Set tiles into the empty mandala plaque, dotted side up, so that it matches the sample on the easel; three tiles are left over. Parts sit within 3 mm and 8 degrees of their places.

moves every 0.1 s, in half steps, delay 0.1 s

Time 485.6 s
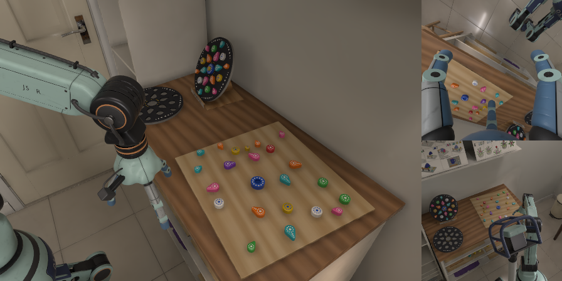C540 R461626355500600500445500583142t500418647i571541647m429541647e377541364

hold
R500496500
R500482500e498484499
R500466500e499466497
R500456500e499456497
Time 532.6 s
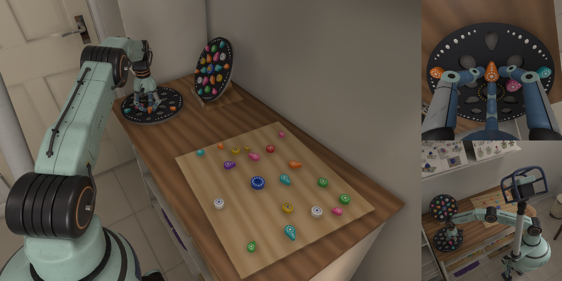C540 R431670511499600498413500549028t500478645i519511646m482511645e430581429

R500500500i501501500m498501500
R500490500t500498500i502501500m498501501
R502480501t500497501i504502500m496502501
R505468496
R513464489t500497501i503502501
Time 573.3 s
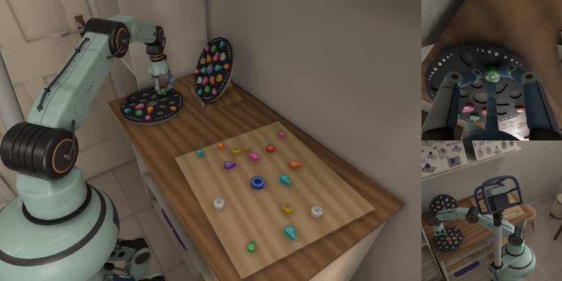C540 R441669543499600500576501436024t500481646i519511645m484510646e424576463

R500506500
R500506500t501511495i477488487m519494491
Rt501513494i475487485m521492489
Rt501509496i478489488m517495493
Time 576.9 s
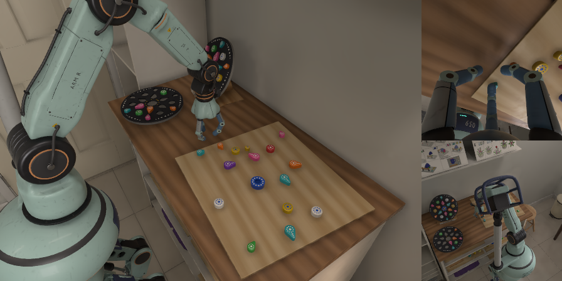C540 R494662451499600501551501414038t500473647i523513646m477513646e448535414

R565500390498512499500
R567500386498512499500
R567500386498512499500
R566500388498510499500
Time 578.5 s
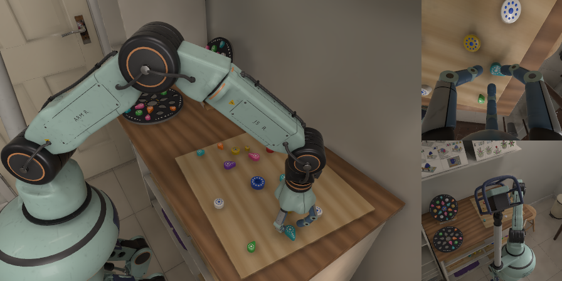C540 R547664360500600500523500403038t500473647i523513646m477513646e476553373

hold
R500502500
hold
hold
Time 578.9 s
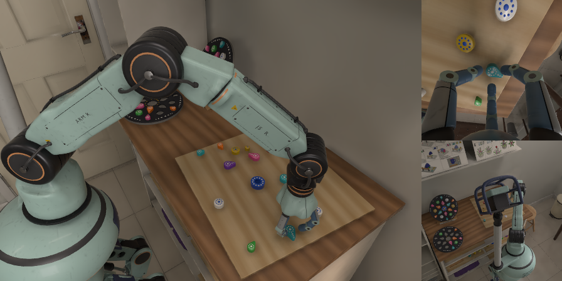C540 R547666359500600500522500403038t500473647i523513646m477513646e477553373

hold
R500508500
R501516498500502500500
R501520498
R500516500
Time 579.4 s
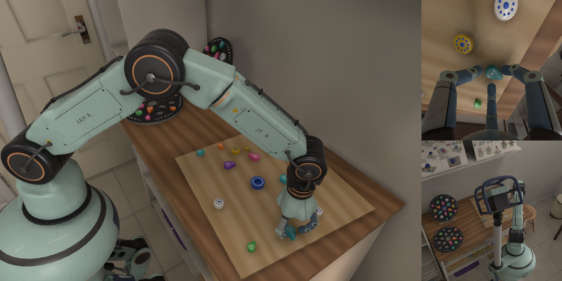C540 R547668359500600500522500402038t500473647i523513646m477513646e478555373

R499512502
R500508500t500505500i496498500m504498500
hold
R500502500t500505500m504498500
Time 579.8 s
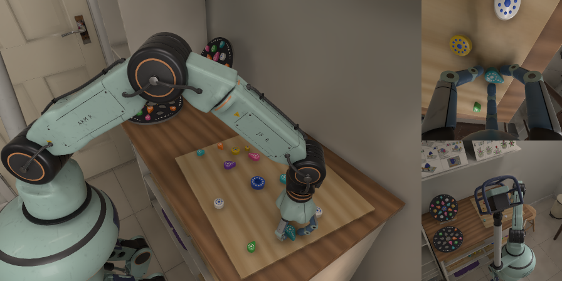C540 R547670359500600500522500402034t500475647i522513646m478513647e478556373

Rt500505500i496498500m504498500
Rm504498500
Rt500501500i499499500m501499500
Rt500511495i487493494m513492493
Rt500520489i476486485m524486484
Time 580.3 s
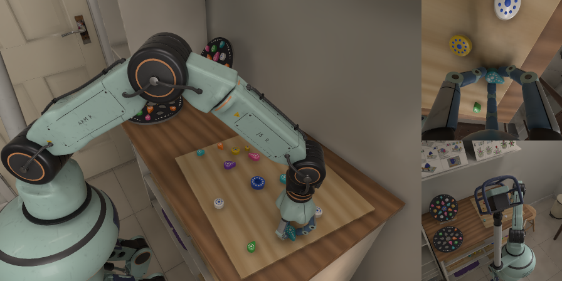C540 R547670359500600500522500402025t500480647i519511647m482511647e478556373

Rt500522487i473485482m527485481
Rt500519489i476486484m524486484
Rt500519490i475486484m525486484
R500498500t500521489i473484482m527484482
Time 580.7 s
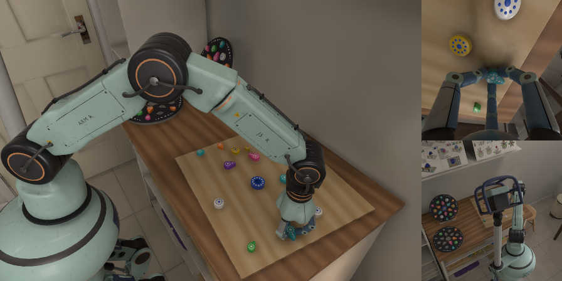C540 R547670359500600500522500402021t500483645i517510645m484510645e478556373

R500496500t500521488i472484480m528484481
R500496500
R500494500i473484481m527484481
R500490500
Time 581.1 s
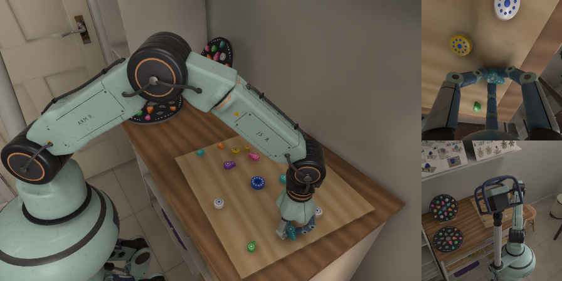C540 R547670359500600500522500402021t500483645i517510645m484510645e478556373

R500484500
R499480502
R494474506500494500500
R486470517500488500500
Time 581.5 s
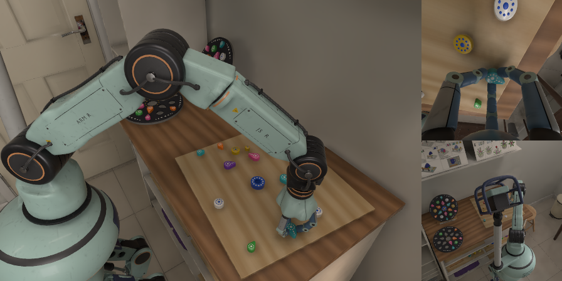C540 R547667359500600500522500402021t500483645i517510645m484510645e477554373

R470478541500474500500
R455488564500458500500
R438494585500444500500
R427498596502436501500
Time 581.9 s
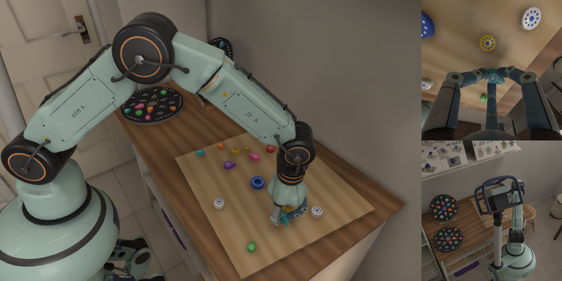C540 R539662370500600500545500411021t500483645i517510645m484510645e470544380

R421498602501430503500
R421500602499430502500
R423500603502430501500
R421500607502430501500
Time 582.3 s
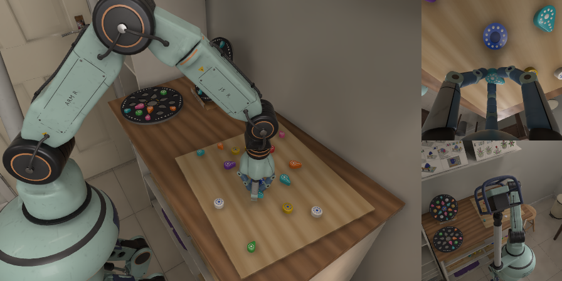C540 R525662389500600499579499439021t500483645i517510645m484510645e462538388

R422500605502430501500
R422500605502430501500
R422498605501430503500
R423500603501430503500
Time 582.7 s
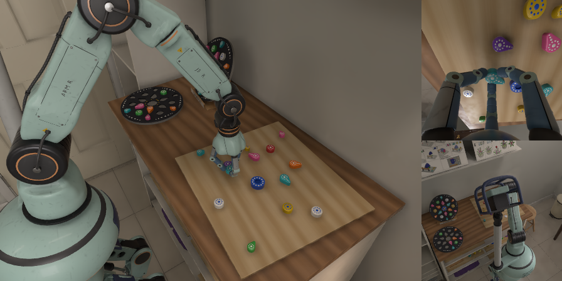C540 R505662415500600500600500495021t500483645i517510645m484510645e451531400

R423500603502430501500
R422500605502430501500
R425498604502432501500
R424500606502430501500
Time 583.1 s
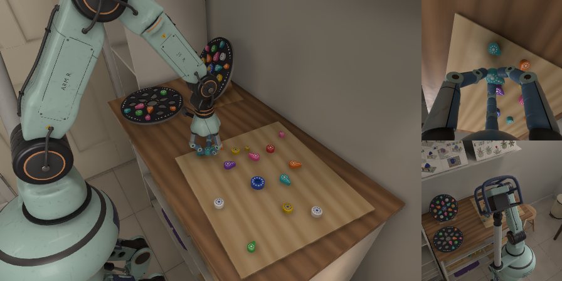C540 R491662435500600500592500540021t500483645i517510645m484510645e445530407

R422500605502430501500
R423500603501432503500
R424500606501430503500i472485481m527485482
R424500606502430501500
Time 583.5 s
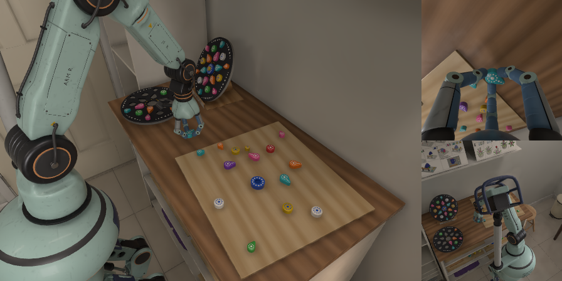C540 R472662460500600500554500584021t500483645i517510645m484510645e437531419

R423500608502430501500
R425500604502432501500
R424500606502430501500
R422500605502430501500
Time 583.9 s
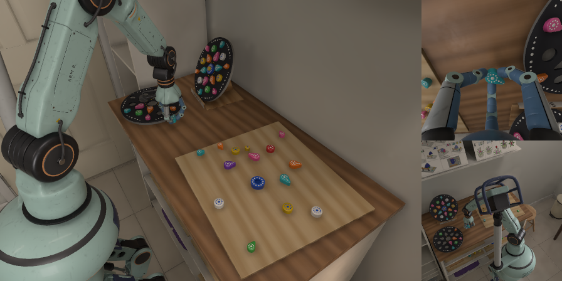C540 R457662480500600500511500599021t500483645i517510645m484510645e433534427

R422500605502430501500
R425500604502430501500
R424500606502430501500
R423500603502432501500
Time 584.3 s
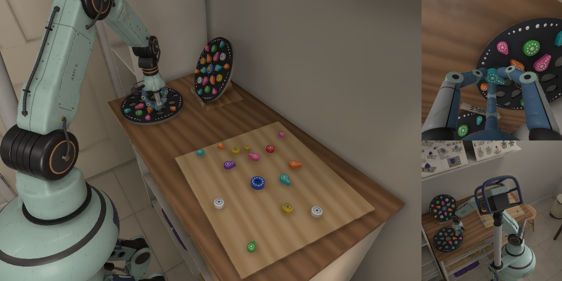C540 R440662503500600500458500591021t500483645i517510645m484510645e425541440

R429500597502436501500t500521489i472484480
R435502587502442501500
R452510565502458501500
R469516542502472501500
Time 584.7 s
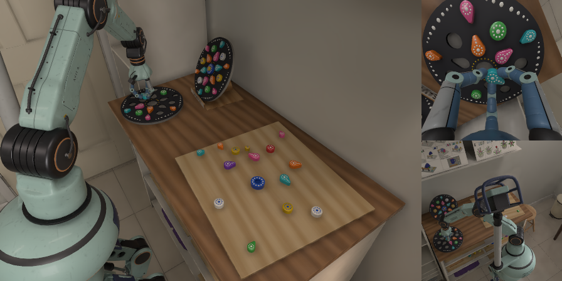C540 R424662524500600500421500561021t500483645i517510645m484510645e417551451

R485516522502486501500
R495514509503494499500
Rt500520489i473485481m526486483
hold
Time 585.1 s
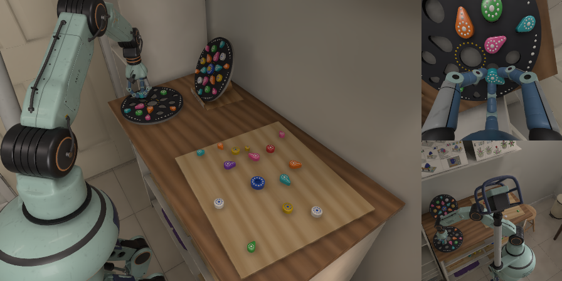C540 R420665530500600500413500549021t500483645i517510645m484510645e415557456

hold
hold
hold
R501506498497502501500
R501512498496502502500
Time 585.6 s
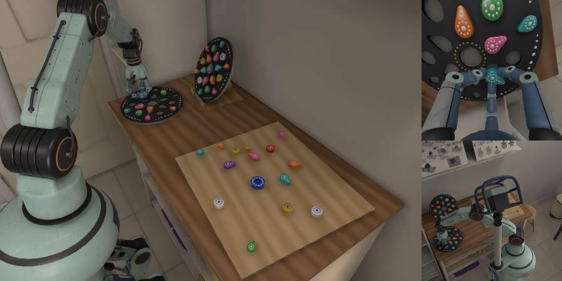C540 R420665530500600501413500550021t500483645i517510645m484510645e415557456

R502516501
R502514501
R500512500
R500510500
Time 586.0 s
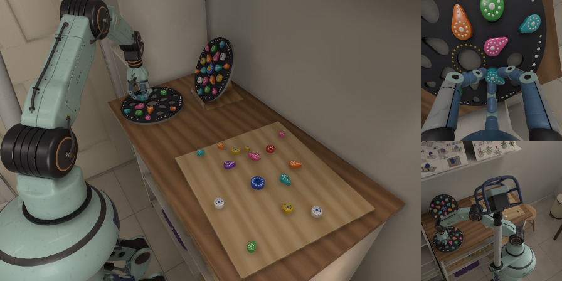C540 R420669530499600499414500550021t500483645i517510645m484510645e416559457

R500508500
hold
R500502500
hold
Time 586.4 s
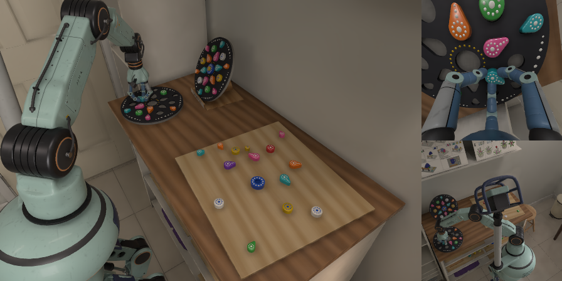C540 R420670530499600499414500550021t500483645i517510645m484510645e416560457

hold
Rt500515493i479488487m521489489
Rt500505498i492496497m507496497
Rt500499500i501500500m499500500
Rt500497500i503501500m498501500
Rt500496500i504502500m496502500
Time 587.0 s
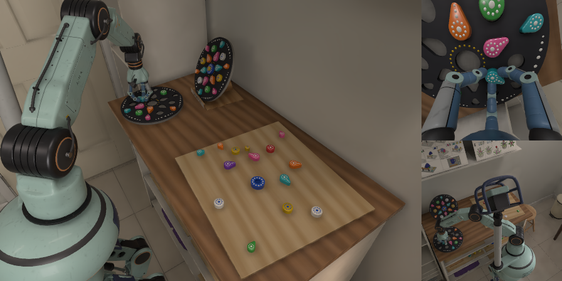C540 R420670530499600499414500550023t500482646i518510646m483510646e416560457

hold
Rt500497500
Ri499500500m498501500
R500500500t500498500i499500500m498501500
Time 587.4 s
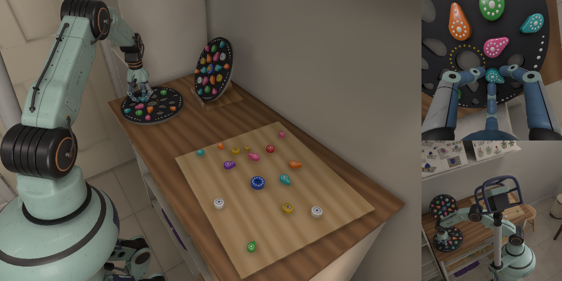C540 R420670530499600499414500550030t500478646i521512646m480512645e416560457

R500492500
R501480498t500497501i501501501m497501501
R503470495t500506498i491495496m509495497
R509466489500502500500t500500501i500499501m501499501
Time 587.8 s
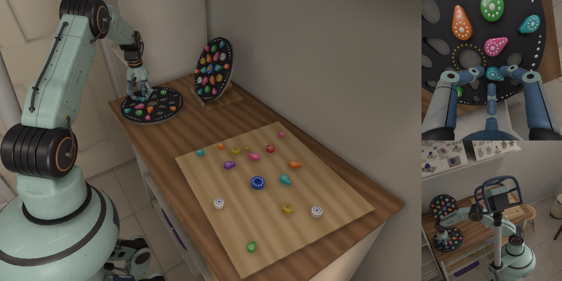C540 R420666530499600499414500550031t500477646i520512646m479512646e416557456

R522472469500504500500t500507498i490494496m509495497
R540482447500504500500t500497502i503501502m497502502
R556490421500506500500i503502501
R568496405498508499500
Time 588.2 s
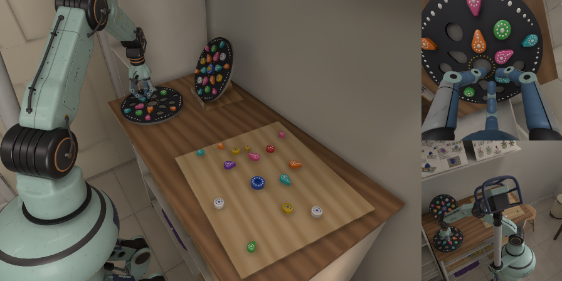C540 R426662521499600500415499553023t500479646i516509645m483510645e418551451

R574500397498510499500m498501501
R575500396500510500500
R575500393500508500500
R575500393498508499500
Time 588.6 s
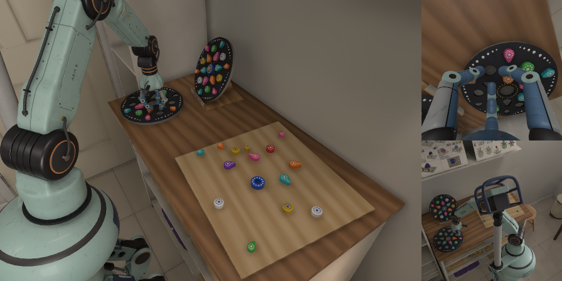C540 R444662496499600500419499559030t500477647i520511646m480512647e428538435

R577500392498510499500
R577500392498510499500
R576500394498510499500
R575500396498508499500
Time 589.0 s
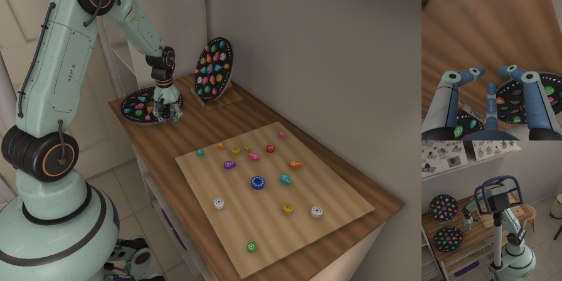C540 R459662475499600500423499564030t500477647i520512646m480512647e433533426

R576500394498508499500
R575500396498510499500
R571502400498510499500
R566502409498508499500
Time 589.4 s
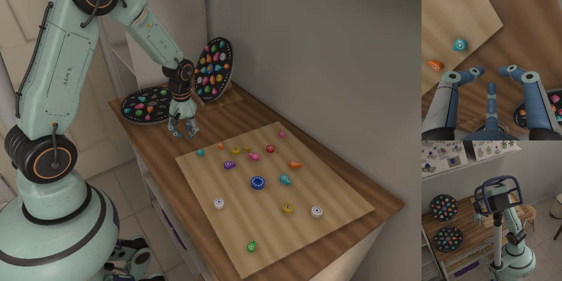C540 R475662453499600501428499569030t500477647i520512646m480512647e439530415

R551508430498506499500
R534516457
R516518479
R506514494
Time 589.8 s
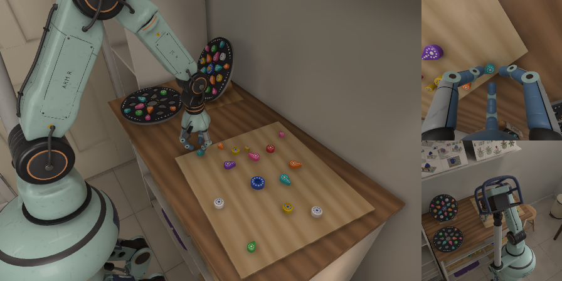C540 R485664439499600500430499572030t500477647i520512646m480512647e445531409

R501508498
hold
hold
hold
hold
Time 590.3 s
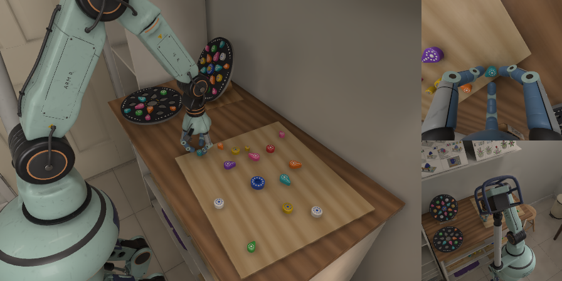C540 R485665439500600500430500572030t500477647i520512646m480512647e445531409

R501508503
R500518504
R501520503
R499516502
R500512500
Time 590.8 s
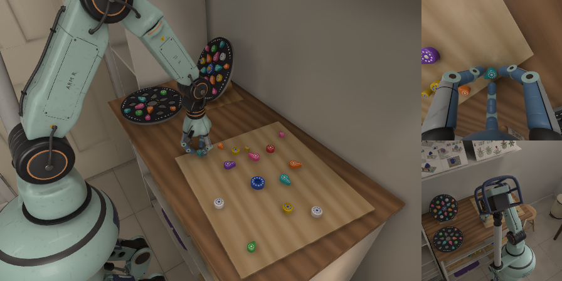C540 R485668439499600500430500572030t500477647i520512646m480512647e447533411

R500508500t500506500i497498501m504497500
R500504500
R500502500t500506500i496498500m505497500
Rt500504500i495497500m505498500
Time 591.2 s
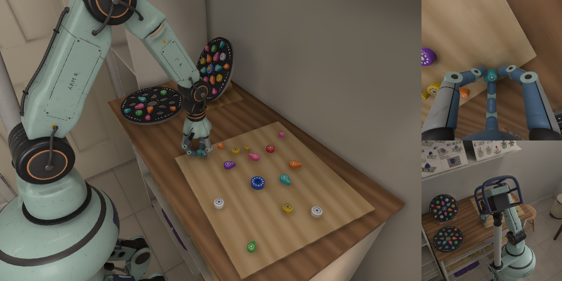C540 R485670439500600500430500572023t500482647i518510647m483510647e448534412

Rt500508496i489494495m510495495
Rt500517491i479488487m521488487
hold
Rt500514493i482490489m518489489
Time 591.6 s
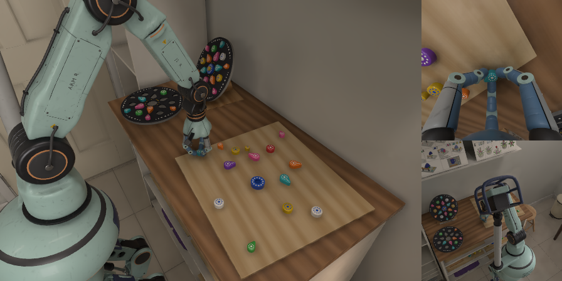C540 R485670439500600500430500572016t500485646i514508646m486508646e448534412

Rt500514493
Rt500515492i482489488m519489488
Ri481489488
R500498500t500516492m520488487
R500496500t500517491i480488487m521488486
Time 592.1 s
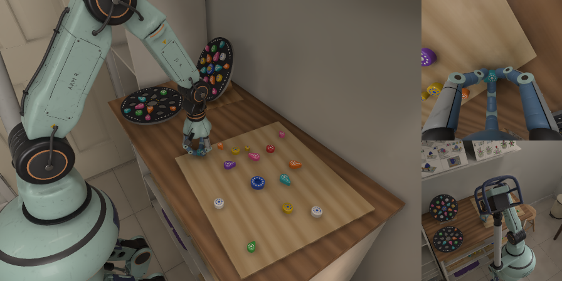C540 R485670439500600500430500572015t500485646i514508646m486508646e448534412

R500496500m521487486
R500494500i479488486
R500490500t500518490m522487485
R500486500i478487485
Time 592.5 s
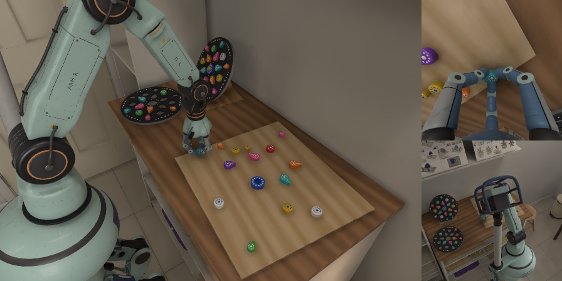C540 R485669439500600500430500572015t500485646i513508646m486508646e447533411

R499480502500502500500m523486484
R497472510501508498500t500519489i477486484
R493468524500518500500m524486483
R484478553500542500500t500520489i476486483m524485483
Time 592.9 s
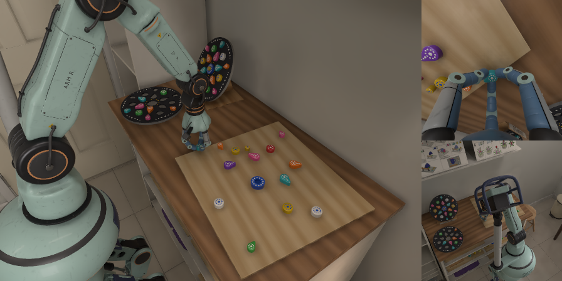C540 R485664441500600500434500575015t500485646i513508646m486508646e445531410

R477490581500568500500t500520488i475485482m525485482
R468496606500588500500t500521488
R465498618500600500500
R464500624502604501500m526484481
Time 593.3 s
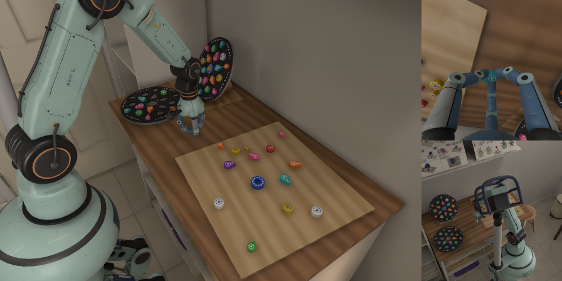C540 R479662460501600500481501598015t500486646i513508645m486508646e442532416

R462502628502608501500
R462502628502608501500
R463500626503606499500
R463500626503606499500
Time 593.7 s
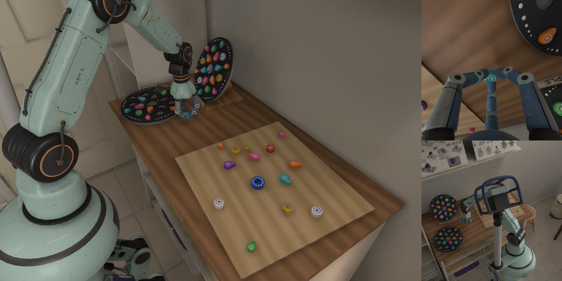C540 R470662491501600499565500576014t500486646i513508645m486508646e438542433

R463500626502606501500
R462500628502608501500
R463500626503606499500
R465502623503602499500
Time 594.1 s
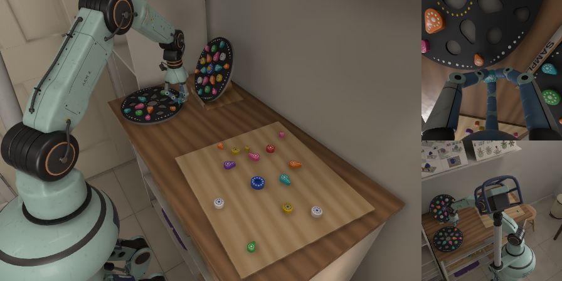C540 R462662518500600499600500506014t500486646i513508645m486508646e434555448

R467504610503594499500
R475510585503572499500
R484516557503548499500
R493518528503526499500
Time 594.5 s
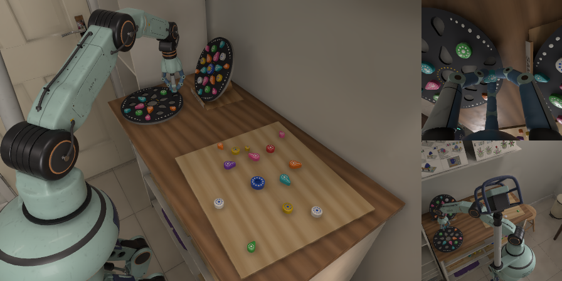C540 R456663536500600500590499457014t500486646i513508645m486508646e431568457

R500514509500510500500
R502508501
hold
R502500501503500499500
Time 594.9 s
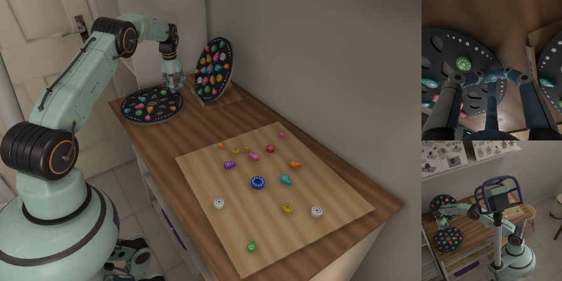C540 R455666538500600499587499450014t500486646i513508645m486508646e431574460

hold
hold
hold
R501506498
R503512499502498501500
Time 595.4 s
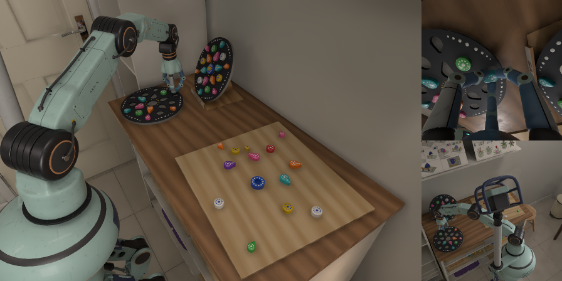C540 R456666539501600501586500450014t500486646i513508645m486508646e431574460

R503516499t500520488m525484481
R502514501
R500512500
R500510500
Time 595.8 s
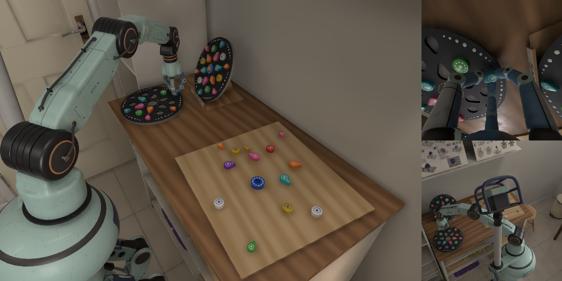C540 R456668538500600501587501450014t500486646i513508645m486508645e431575460

R500506500t500521488i474485481m526483481
R500504500
R500504500
hold
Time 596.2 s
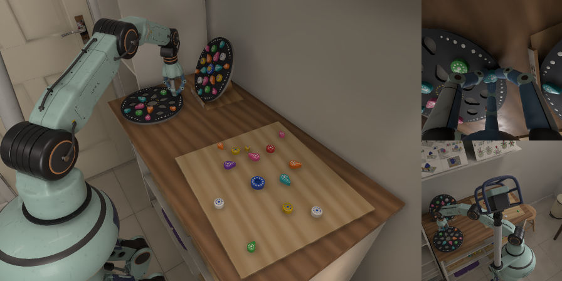C540 R456670538500600501587501451014t500486646i513508645m486507645e431575460

hold
R499504502
hold
hold
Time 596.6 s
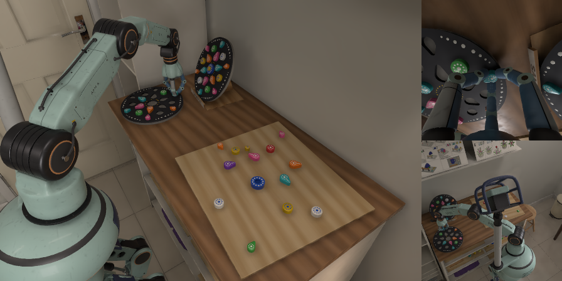C540 R456670539500600501587500451014t500486646i513508645m486507645e431576460

Rt500522487m527484480
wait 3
R497502501500498500500
R497502498500496500500
R497504498500496500500
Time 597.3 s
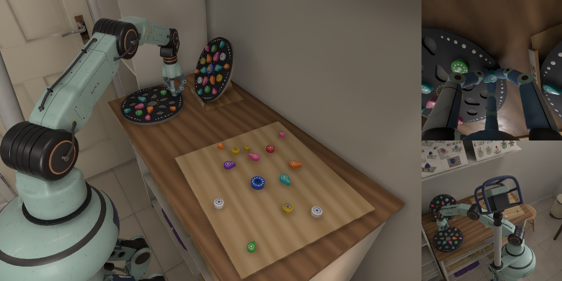C540 R456670539500600501587500451014t500486645i513508645m486508645e431575460

hold
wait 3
Rt500512494i486491492m515491491
Rt500499500i499500500m501500500
Rt500498500i502501500m498501500
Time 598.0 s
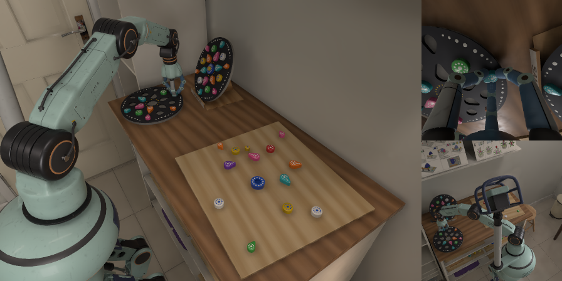C540 R456670538500600501588500452015t500485646i514508645m486508646e431575460

Rt500496500i503502500m496502500
Rt500496500
Rt500497500i502501500
Ri502501500m497501501
